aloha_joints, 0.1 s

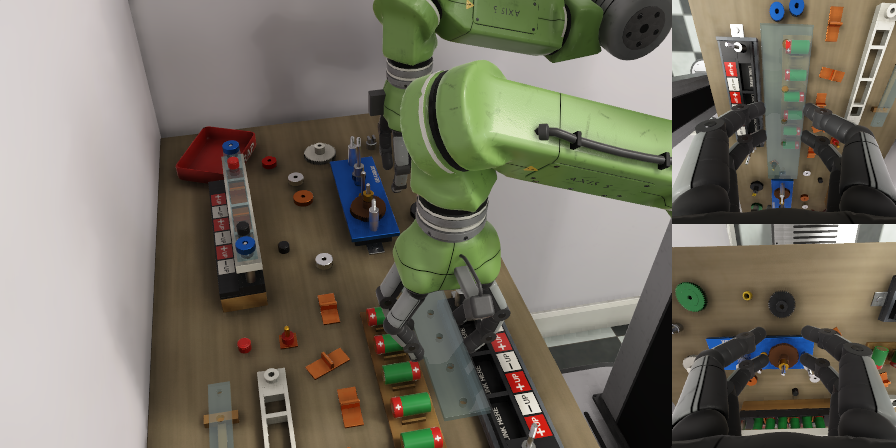R joints -5 -19 22 105 128 137 43, 372 -171 98, 0 0 -100, 0 100 0, 39, tips 18 -27 147, 18 27 147, -18 27 147, -18 -27 146. L joints -5 -25 56 78 126 140 -49, 425 166 151, -1 0 -100, 100 0 -1, 38, tips 18 27 146, 18 -27 146, -18 -27 146, -18 27 146. Torso joints 830. Base. Camera 587 585 683, -11 -74 -66, -98 17 -3
[-0.086, -0.434, 0.973, 1.359, 2.203, 2.446, -0.858, 0.30, 0.018, 0.027, 0.146, 0.018, -0.027, 0.146, -0.018, -0.027, 0.146, -0.018, 0.027, 0.146, -0.090, -0.328, 0.380, 1.828, 2.233, 2.400, 0.747, 0.31, 0.018, -0.027, 0.147, 0.018, 0.027, 0.147, -0.018, 0.027, 0.147, -0.018, -0.027, 0.146, 0.830, 0.000, 0.000, 0.000]

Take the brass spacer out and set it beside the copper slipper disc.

[-0.086, -0.434, 0.974, 1.360, 2.203, 2.447, -0.859, 0.19, 0.018, 0.013, 0.142, 0.018, -0.007, 0.140, -0.018, -0.007, 0.140, -0.018, 0.007, 0.140, -0.087, -0.221, 0.482, 1.671, 2.155, 2.504, 0.396, 0.30, 0.018, -0.027, 0.147, 0.018, 0.027, 0.147, -0.018, 0.028, 0.147, -0.018, -0.027, 0.146, 0.830, 0.000, 0.000, 0.000]
